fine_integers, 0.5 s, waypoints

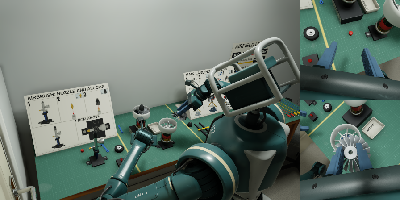R 409 -170 219, 50 37 -78, 60 -80 1, 27. L 441 54 125, 45 -54 -71, -76 -65 0, 52. Base. Camera -145 720 885, 56 -65 -51, -73 -68 7
40873,-17026,21923,-26475,-8905,-9268,2716,44090,5378,12483,23940,-11086,9871,5229,0,0,0

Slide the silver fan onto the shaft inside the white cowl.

39320,-16636,20803,-26175,-9219,-9133,2113,44100,5390,12498,23946,-11084,9875,5229,-1,20,0
